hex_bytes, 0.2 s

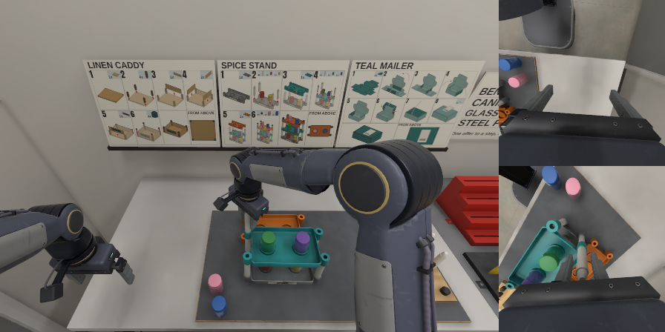R -4 578 414, -1 100 0, -71 0 71, 33. L -347 570 242, 0 100 0, -100 0 0, 110. Base. Head 0 41. Camera 788, 0 66 75, 100 0 0

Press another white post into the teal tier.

7FC80276C800800800B2F800800800800800800000800800800800800
